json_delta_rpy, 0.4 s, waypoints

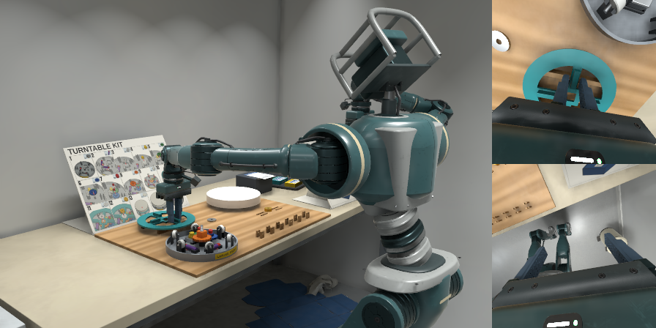R 307 -293 263, -1 0 -100, 0 -100 0, 110. L 608 285 47, 0 0 -100, -12 99 0, 20. Base. Camera -626 1130 531, 71 -67 -20, -68 -73 1

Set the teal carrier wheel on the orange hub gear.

{"right": {"position": {"x": -0.1, "y": 0.0, "z": 0.0}}, "left": {"position": {"x": 0.0, "y": 0.0, "z": 0.3}, "grip": 0.00}, "base": {"forward": 0.0, "left": -0.1, "turn_left": 0.0}}
